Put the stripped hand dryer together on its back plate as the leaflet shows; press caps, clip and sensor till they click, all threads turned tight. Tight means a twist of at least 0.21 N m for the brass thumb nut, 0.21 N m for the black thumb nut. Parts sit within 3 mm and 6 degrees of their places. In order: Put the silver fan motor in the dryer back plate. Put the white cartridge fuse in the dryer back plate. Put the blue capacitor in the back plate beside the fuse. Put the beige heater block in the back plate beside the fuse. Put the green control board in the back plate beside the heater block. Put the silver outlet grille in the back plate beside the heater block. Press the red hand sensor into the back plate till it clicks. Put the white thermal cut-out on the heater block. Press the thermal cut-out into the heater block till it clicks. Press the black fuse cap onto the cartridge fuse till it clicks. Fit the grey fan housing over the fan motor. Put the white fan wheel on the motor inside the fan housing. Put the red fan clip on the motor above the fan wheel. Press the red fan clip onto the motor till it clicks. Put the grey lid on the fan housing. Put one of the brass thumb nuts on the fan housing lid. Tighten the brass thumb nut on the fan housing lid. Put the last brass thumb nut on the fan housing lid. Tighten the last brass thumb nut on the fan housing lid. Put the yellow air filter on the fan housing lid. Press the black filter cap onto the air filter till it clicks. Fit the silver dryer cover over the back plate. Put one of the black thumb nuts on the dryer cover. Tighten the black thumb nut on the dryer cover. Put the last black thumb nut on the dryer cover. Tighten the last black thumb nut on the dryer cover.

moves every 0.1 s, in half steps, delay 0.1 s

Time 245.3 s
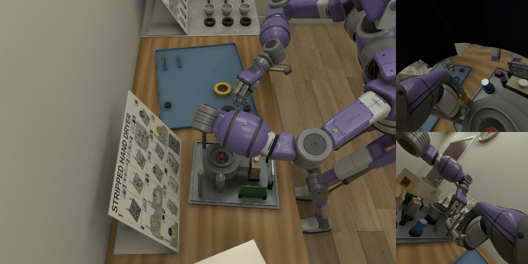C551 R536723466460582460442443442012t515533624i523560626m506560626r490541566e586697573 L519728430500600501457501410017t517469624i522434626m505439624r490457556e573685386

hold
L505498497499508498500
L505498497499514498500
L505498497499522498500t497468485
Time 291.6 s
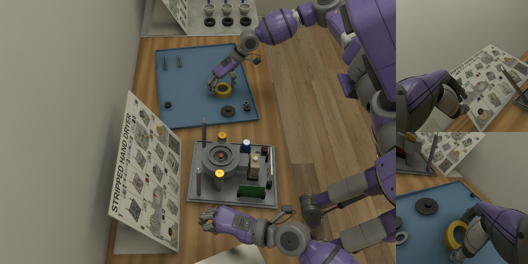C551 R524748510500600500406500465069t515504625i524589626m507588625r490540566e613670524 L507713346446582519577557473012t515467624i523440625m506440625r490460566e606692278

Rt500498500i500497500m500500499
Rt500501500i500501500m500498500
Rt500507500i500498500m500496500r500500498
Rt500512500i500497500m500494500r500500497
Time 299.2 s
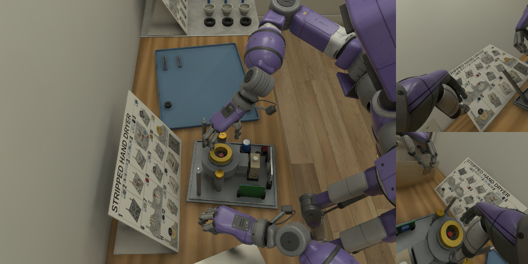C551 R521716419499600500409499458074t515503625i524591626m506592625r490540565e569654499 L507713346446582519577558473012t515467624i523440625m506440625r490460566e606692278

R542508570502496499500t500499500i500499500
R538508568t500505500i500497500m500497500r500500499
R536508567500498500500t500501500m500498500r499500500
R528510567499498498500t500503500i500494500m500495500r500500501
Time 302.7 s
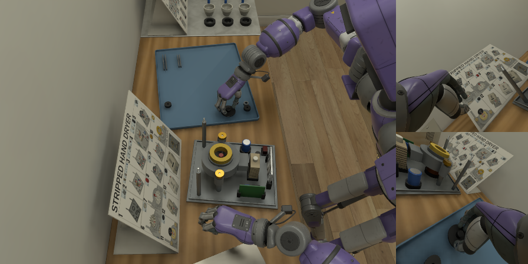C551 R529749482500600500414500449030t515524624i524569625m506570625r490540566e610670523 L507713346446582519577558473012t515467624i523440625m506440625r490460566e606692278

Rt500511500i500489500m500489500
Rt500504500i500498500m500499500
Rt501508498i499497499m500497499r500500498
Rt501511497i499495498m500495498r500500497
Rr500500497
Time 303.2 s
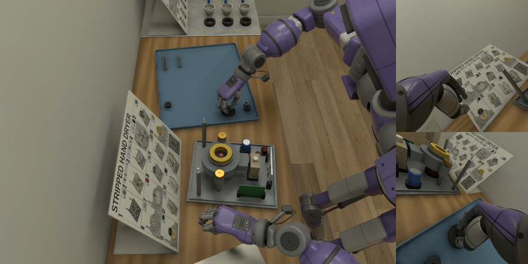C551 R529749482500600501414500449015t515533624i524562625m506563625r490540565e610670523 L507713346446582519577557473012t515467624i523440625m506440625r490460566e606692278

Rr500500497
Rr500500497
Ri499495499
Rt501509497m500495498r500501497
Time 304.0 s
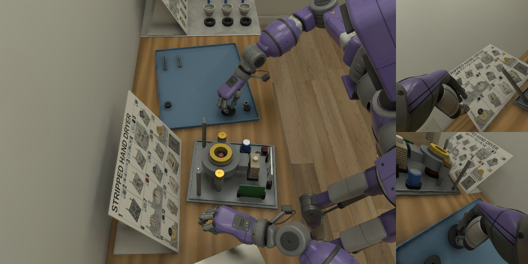C551 R529747482500600501414501449011t516535624i523561625m507561625r490541558e611670523 L507713346446582519577557473012t515467624i523440625m506440625r490460566e606692278

R489422431499498498500
R484422404499496498500t500509497m499495498r500501499
R482424393
R480430387500496500500e423470480
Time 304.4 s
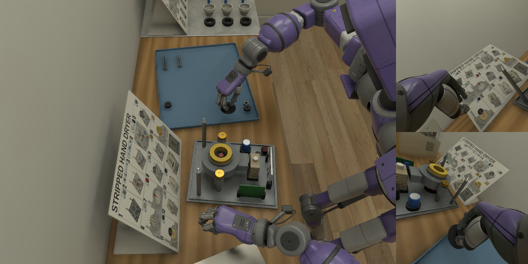C551 R527732470501600500414501448011t516535624i523561625m507561625r490542556e608668523 L507713346446582519577558473012t515467624i523440625m506440625r490460566e606692278

R481434384
R480444382498496501500
R481452377497496499500
R480464375
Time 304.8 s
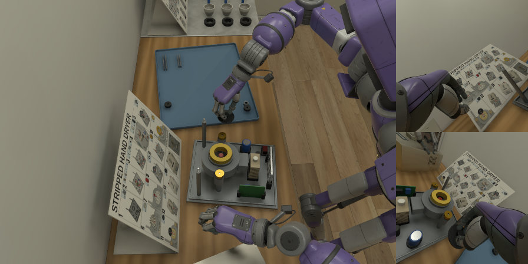C551 R523719446500600500416500446011t515535623i523561625m506561625r490543556e591662517 L507713346446582519577557473012t515467624i523440625m506440625r490460566e606692278

R480472375498496501500e405472428
R482486381498496501500e412476425
R485502398e426486428
R489526438
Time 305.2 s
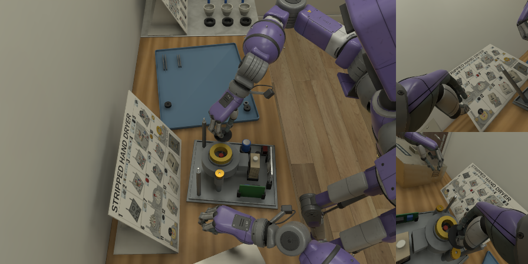C551 R519713421501600499417500444011t515535623i523561625m506561625r490543556e572657503 L507713346446582519577557473012t515467624i523440625m506440625r490460566e606692278

R495540477
R500532500
R501514502
hold
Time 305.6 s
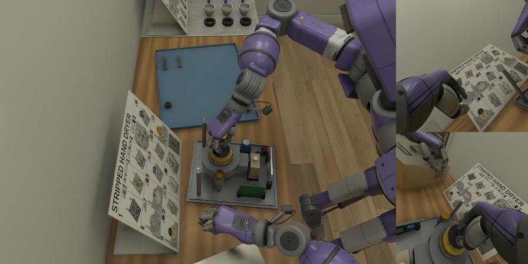C551 R518719413501600499417500444011t515535623i523561625m506561625r490543556e565659497 L507713346446582519577557473012t515467624i523440625m506440625r490460566e606692278

hold
hold
R501500502
hold
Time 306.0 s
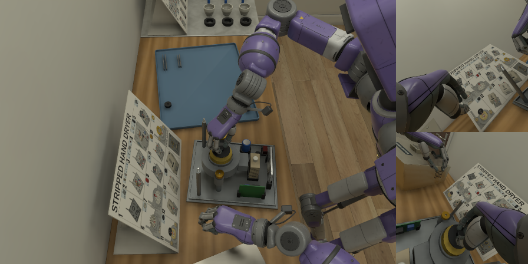C551 R518719413500600499417500444011t515535623i523561625m506561625r490543556e565659497 L507713346446582519577558473012t515467624i523440625m506440625r490460566e606692278

hold
R499504503498498501500
R500508504495498503500
R502510503
R501508502
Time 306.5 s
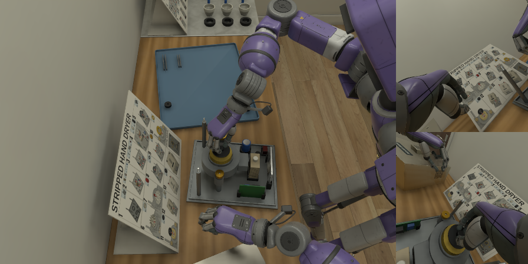C551 R518720413500600497418498443011t515535623i523561625m506561625r490543556e566660498 L507713346446582519577557473012t515467624i523440625m506440625r490460566e606692278

R500508500
R497508499
hold
R500502500
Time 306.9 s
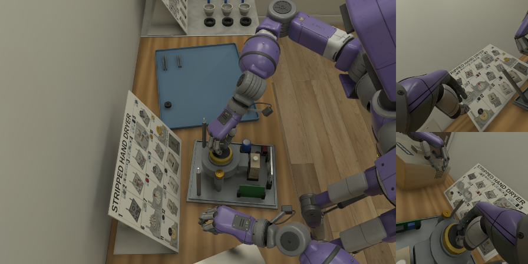C551 R518721413499600497418497443011t515535623i523561625m506561625r490543556e566661498 L507713346446582519577557473012t515467624i523440625m506440625r490460566e606692278

hold
hold
hold
Rt501517494i499490496m500491496r500500501
Rt503527488i498485494m500486494
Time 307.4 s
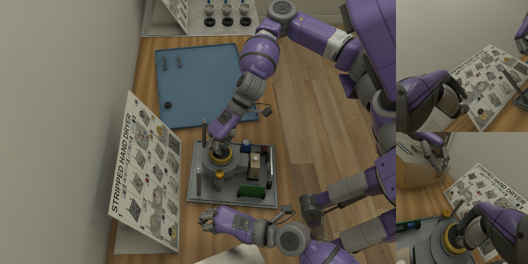C551 R518722413499600497418497443011t515535623i523561625m506561625r490543556e566661498 L507713346446582519577557473012t515467624i523440625m506440625r490460566e606692278

R500502500t503530486i497484493m499485493
R500506500i497485494r500500499
R500506500t503528487m499485493
R501508502t503527488m500486493
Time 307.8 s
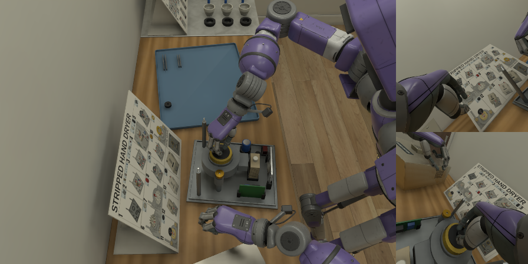C551 R518722413499600497418497443008t515537623i524560625m505559625r490543556e566662498 L507713346446582519577558473012t515467624i523440625m506440625r490460566e606692278

R501510502t503526489
R500512500t503524490i497486495m500487494
R500514500t502523490m501488494
R500516500t502522491i497487495m501489495
R498516501
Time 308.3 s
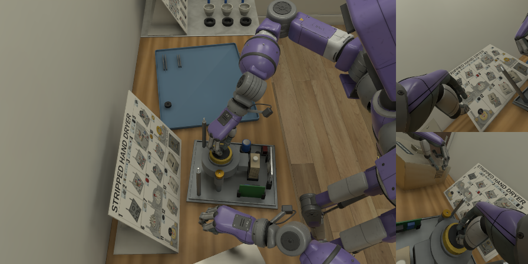C551 R518722413499600496418497443008t515537623i524560625m505559625r490543556e566662498 L507713346446582519577558473012t515467624i523440625m506440625r490460566e606692278

R500520500t501521491i497487495m500490495
R500522500t501520492
R500524500t502521491i498489496
hold
Rt502523491i498488496m500489495
hold
Rt503524490m500488495
hold
R501518502
R501514502t502523491m500489495
R500508500
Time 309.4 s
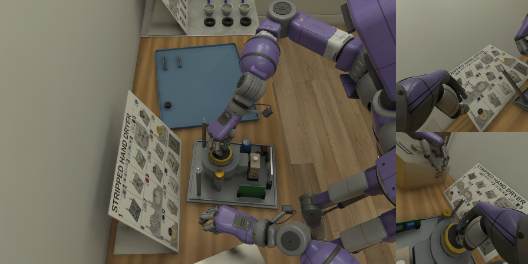C551 R518722413498600496418497443008t516536623i525560625m506559625r490543556e566662498 L507713346446582519577558473012t515467624i523440625m506440625r490460566e606692278

R500502500
R500496500t502521492i497489496m500490495
R500492500
Rt502520492i497489496
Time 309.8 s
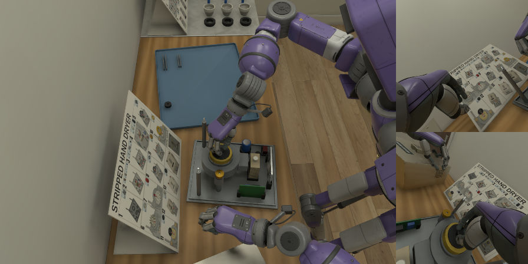C551 R518722413499600497418497443008t516536623i525560625m506559625r490543556e566662498 L507713346446582519577557473012t515467624i523440625m506440625r490460566e606692278

Rt502519492m500490495
Ri498489496
Rt501518493i498490496
Rt501514495i498492497m500493497
Rt500505499i499497499m500498499
Rt500499500i500501500m500501500
Rt500499500i500501500m500501500
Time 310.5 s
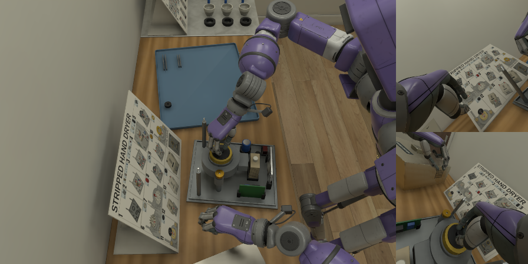C551 R518722413499600497418497443011t516535624i524561625m506560625r490543556e566662498 L507713346446582519577557473012t515467624i523440625m506440625r490460566e606692278

Rt500499500i500502500m500502500
Rt500498500i500503500m500503500
Rt500494500i500505500m500506500r500499502
Rt500493500i500505500m500506500r500499505
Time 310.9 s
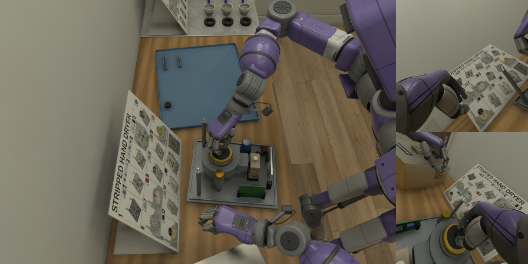C551 R518721413499600497418497443016t516533624i524564625m506563625r490543556e567661498 L507713346446582519577558473012t515467624i523440625m506440625r490460566e606692278

Rt500494500r500499505
Rr500499506
R500496500t499498500r500499505 L501500497499502498500t500502500i500497500m500497500
R500474500r500499504e502478499 L501492483496510493500
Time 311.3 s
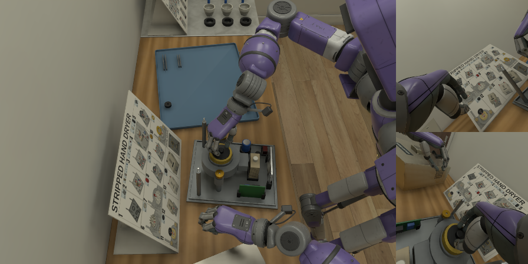C551 R518721413499600497418497443027t516526624i524568625m506568625r490541563e567661498 L507713346446582519577557473012t515467624i523440625m506440625r490460566e606692278

R503452505t500501501i499498500m500498500r500499503 L501484464494518490500t500503500i500497500m500497500
R517452527496496505500t500504499m500497499r500500501 L502476451491522486500t500504500i500497500m500497500
R534468554494490509500t500501500m500498500 L502476447490522485500t500502500
R550492582491486513500t500502500i500499500m500499500 L502474447490524485500t500504500i500496500m500495500
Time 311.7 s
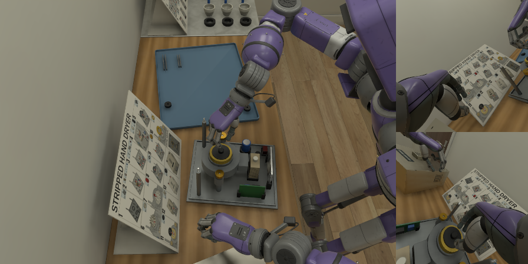C551 R520713417497600495419495442023t515528624i523566625m506566625r490540566e569658501 L508710339455587521577550461020t515471624i523436625m506436625r490460566e608682275

R558512598489484516500t501509498i500495499m500496499r500500499 L502474444490526485500t500502500i500498500m500498500
R563536602489484516500t500502500i500496500m500497500r500500501 L503476446489528483500t500506500i500495500m500495500
R560548599488484515500i500499500m500499500r500500501 L503476446488528484500t500502500i500498500m500498500
R549546580490488511500t500508498i499496499m500496499r500500499 L503478448488528484500t500506500i500494500m500494500
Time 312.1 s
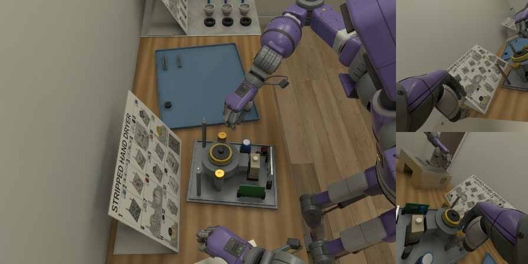C551 R531717436487598487427481434016t516532623i523562625m506563625r490540566e594664518 L509705327468593521573538444029t515475624i523432625m506431625r490460566e609675274

R537536562492490510500t500500501i500498500m500497500r500499500 L502480447488528484500t500502500i500498500m500498500
R520522535t500504499i500497499m500498499r500500499 L502482447486528485500t500506500i500494500m500494500
Rt501514495i499492498m500492497r500500498 L502486447487526487500t500502500i500498500m500499500
Rt500498501i500502501m500501501r500500501 L502488444484526486500t500507500i500493500m500494500
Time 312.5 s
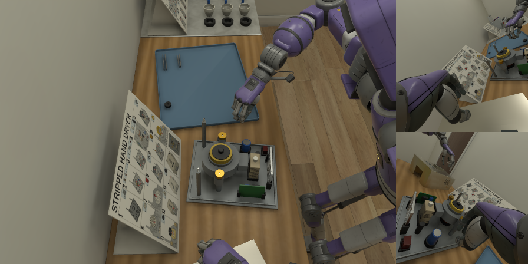C551 R538723447482596481432474431009t515536623i523559624m506560624r490540565e614668524 L510701316482597517564525427038t515480624i523427625m506426625r490460566e603676275

Rt500505499i500498500m500498500r500500499 L502490444484526486500t500502500i500499500m500499500
R500500500t499491503i501504501m500504502r500500502 L502492447483526487500t500507500i500494500m500494500
Rr500500501 L502494447483528487500t500501500i500499500m500498500
L503500448483526487500t500506500i500493500m500493500
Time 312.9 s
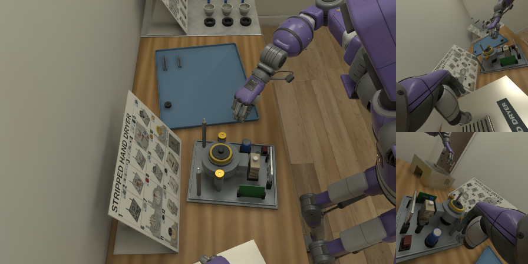C551 R537723447482597481432474431006t515538623i523559625m506559624r490540565e614668524 L511699305493599510550512414048t515485624i524422625m506422625r490460566e594677279

L503506448484526489500t500505500
L503524463486518492500
L503542482
L501540494
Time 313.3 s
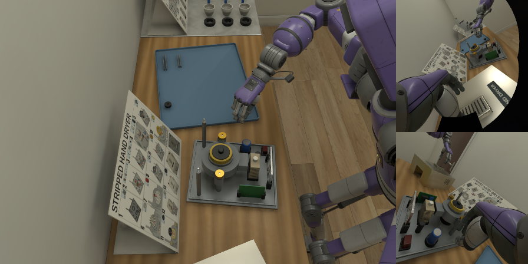C551 R537723447482597482432474431012t515534624i524560625m506560625r490540566e614668524 L512702296500600501537501407059t514490624i524416625m506416625r490460566e586675283

hold
hold
hold
hold
L501516502
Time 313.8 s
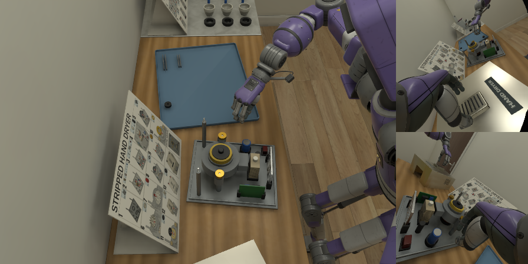C551 R537723447482597481432474431012t515534624i524560625m506560625r490540566e614668524 L512705295500600500537500407059t514490624i524416625m506416625r490460566e586677283

L499532503
L499542503e507508496
L499540503
L500536500
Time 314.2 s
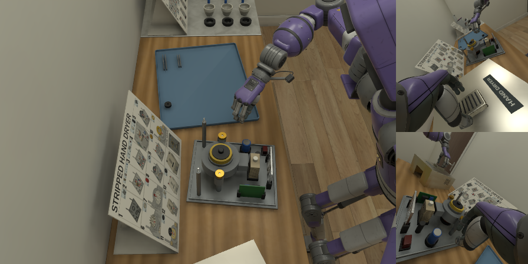C551 R537723447482597481432474431012t515534624i524560625m506560625r490540566e614669524 L512711296500600500537500407059t514490624i524416625m506416625r490460566e587678282

L500532500
L500520500
hold
hold
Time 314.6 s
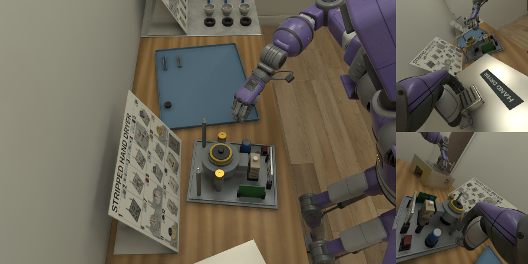C551 R537723447482597481432474431012t515534624i524560625m506560625r490540566e614669524 L512717296500600500537500407059t514490624i524416625m506416625r490460566e588680282

Lt501496500i500503500m500503500
Lt501490500i500508500m500508500
Lt500487500i500512500m500512500
Lt500488500i500512500m500512500
Lt500496500i500502500m500502500r500500499
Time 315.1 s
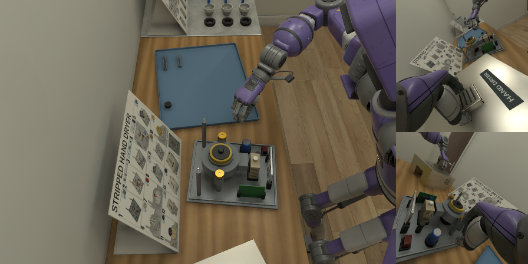C551 R537723447482597481432474431012t515534624i524560625m506560625r490540566e614669524 L512717296500600500537500407045t515483624i524423625m506423625r490460566e589680282

Lt501481496i499507498m500507497r500500497
Lt503467491i498514497m499513495
Lt503464488i498517496m499516494r500500497
Lt504463488i498520496m499519494r500500497
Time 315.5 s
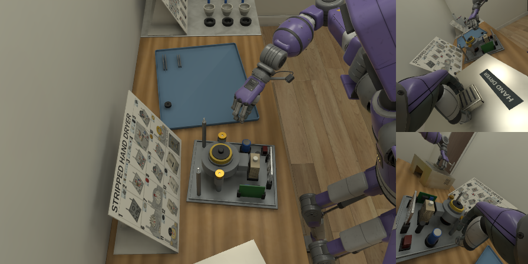C551 R537723447482597482432474431012t515534624i524560625m506560625r490540566e614669524 L512717296500600500537500407042t515481624i523424625m506424625r490460564e589680282

Li499520495r500500497
Lm500520494r500500497
Lr500500497
hold
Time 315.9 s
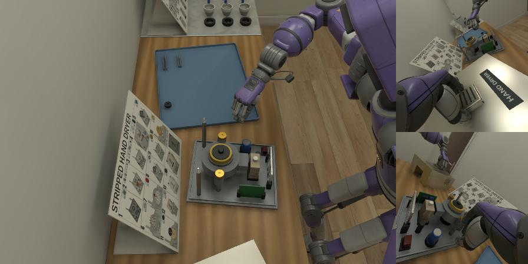C551 R537723447482597482432474431012t515534624i524560625m506560625r490540566e614669524 L512717296500600500537500407042t515481625i524425625m507425625r490459560e588680282

L500496500m499519494r500499497
L500480500
L501458502
L502428506t503462487r500499499
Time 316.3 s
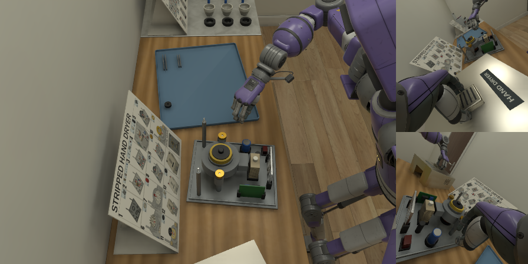C551 R537723447482597482432474431012t515534624i524560625m506560625r490540566e614669524 L512717296500600500537499407042t516482625i524425625m507425625r490459557e588680282

L507402515500502500500
L515404538500504500500
L524416563500508500500
L531434580500510500500
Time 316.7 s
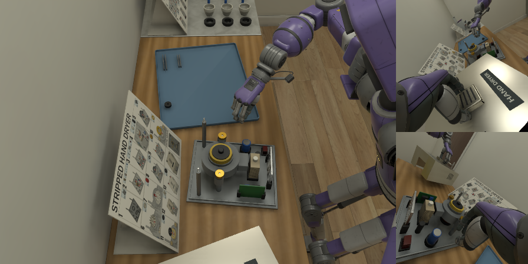C551 R537723446482597482432474431012t515534624i524560625m506560625r490540566e614669524 L513700301500600499536499407042t515482625i524425625m507425626r490458556e587675282

L536440586502510499500e507486496
L537448588502510499500e503488498
L535452589502510499500e497490502
L536450593503512501500
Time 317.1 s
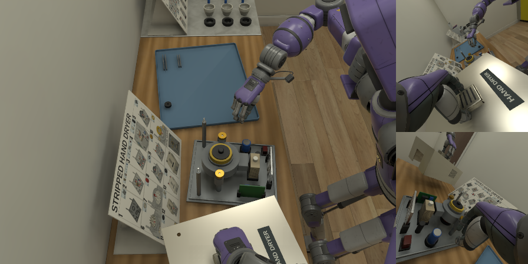C551 R537723446482597482432474431012t515534624i524560625m506560625r490540566e614669524 L520689318500600499529499404042t515482625i524425625m507425626r490458556e588673281

L535452592502512499500
L532454591500512500500
L528454593500510500500
L523456597502510499500
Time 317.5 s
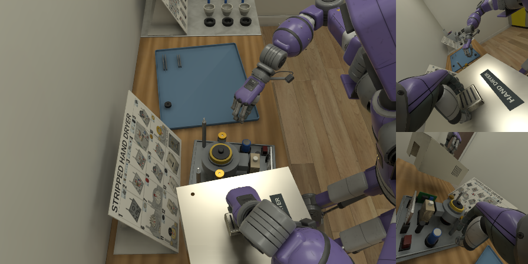C551 R537723447482597482432474431012t515534624i524560625m506560625r490540566e614668524 L527681337500600499521499402042t515482625i524425625m507425626r490458556e584672283

L520458599502512499500e451486536
L515462599502512499500e451482538
L514464600500512500500e448482545
L509468601500512500500e443484555
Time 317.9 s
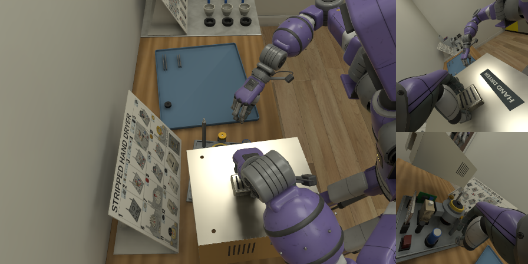C551 R537723447482597482432474431012t515534624i524560625m506560625r490540566e614668524 L531674357501600500513499401042t515482625i525425625m507425626r490458556e574669290

L504468604500512500500t505462487r500499500e443482562
L499474603502512499500e446480568
L495476605503514501500e447478574
L492480602501512502500e452480578
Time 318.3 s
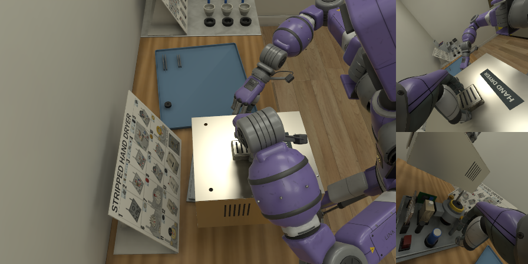C551 R537723447482597482432474431012t515534624i524560625m506560625r490540566e614669524 L531669378501600499504499400042t516482625i525425625m507425626r490457556e562665303

L489480602500512500500e455478586
L488478605500512500500e462474586
L489484602500512500500e467474590
L490490589501510502500e477480576
